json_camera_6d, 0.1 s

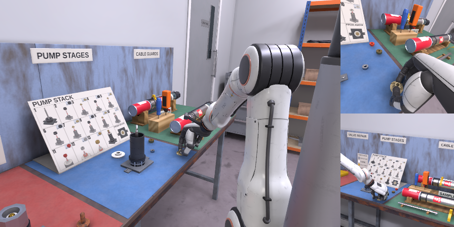R 50 184 1013, -40 89 24, -13 -31 94, 3, tips 24 48 155, 25 85 157, 9 61 106, -14 57 94, -30 55 85. Camera 1281, 3 -95 -30
{"arm": {"position": [0.050, 0.184, 1.013], "rotation": [-0.909, -0.341, -0.239, -0.131, -0.311, 0.941], "gripper": 0.003, "thumb": [0.024, 0.048, 0.155], "index": [0.025, 0.085, 0.157], "middle": [0.009, 0.061, 0.106], "ring": [-0.014, 0.057, 0.094], "little": [-0.030, 0.055, 0.085]}}

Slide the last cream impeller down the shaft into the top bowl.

{"arm": {"position": [0.050, 0.183, 1.013], "rotation": [-0.909, -0.341, -0.239, -0.131, -0.311, 0.941], "gripper": 0.000, "thumb": [0.025, 0.050, 0.153], "index": [0.025, 0.083, 0.155], "middle": [0.009, 0.060, 0.101], "ring": [-0.014, 0.057, 0.090], "little": [-0.029, 0.056, 0.081]}}
